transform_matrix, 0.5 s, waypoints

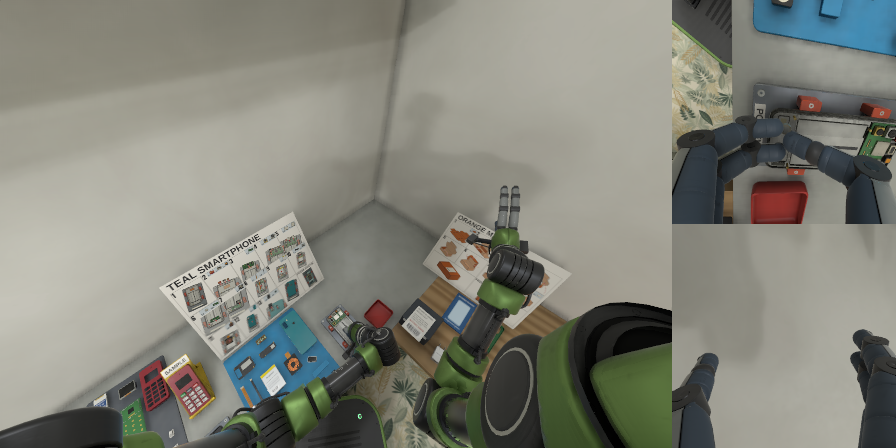R 500 -539 1274, 87 -46 19, -3 34 94, 126, tips 0 -75 146, 12 74 147, -12 74 147. L 340 -114 797, 7 6 -100, 79 61 9, 0, tips 0 8 130, 12 -9 132, -12 -5 130. Base. Camera 111 -13 1707, 67 -9 -73, -13 -99 0
right matrix: 0.497 -0.030 0.867 0.500 0.820 0.341 -0.459 -0.539 -0.282 0.939 0.195 1.274; gripper: 0.126; thumb: 0.000 -0.075 0.146; index: 0.012 0.074 0.147; middle: -0.012 0.074 0.147
left matrix: -0.609 0.790 0.071 0.340 0.793 0.605 0.061 -0.114 0.006 0.094 -0.996 0.797; gripper: 0.000; thumb: 0.000 0.008 0.130; index: 0.012 -0.009 0.132; middle: -0.012 -0.005 0.130
base: 0.000 0.000 0.000

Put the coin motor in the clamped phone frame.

right matrix: 0.497 -0.028 0.867 0.500 0.821 0.341 -0.459 -0.539 -0.283 0.940 0.193 1.274
left matrix: -0.608 0.791 0.072 0.340 0.794 0.605 0.060 -0.114 0.004 0.094 -0.996 0.786; thumb: 0.000 0.004 0.128; index: 0.012 -0.005 0.130; middle: -0.012 -0.006 0.130
